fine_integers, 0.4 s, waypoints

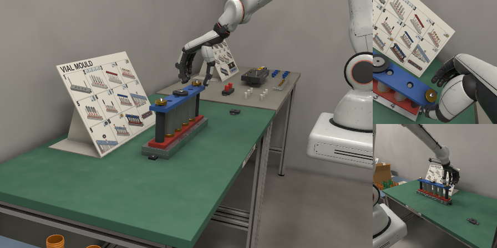R 643 -27 182, 1 0 -100, 100 7 1, 63, tips 20 24 177, 30 107 178, 6 108 178, -18 108 172, -39 111 155. Base. Camera 63 1378 480, 38 -88 -30, -91 -41 5
64301,-2690,18242,21376,22892,98,6272,1983,2355,17692,2973,10741,17826,578,10773,17832,-1753,10810,17250,-3884,11090,15491,0,0,0

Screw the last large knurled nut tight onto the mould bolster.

64023,-2719,18212,21399,22963,50,5561,2167,2858,17663,2972,10341,17826,578,10374,17832,-1753,10510,17250,-3884,10790,15491,-9,12,2
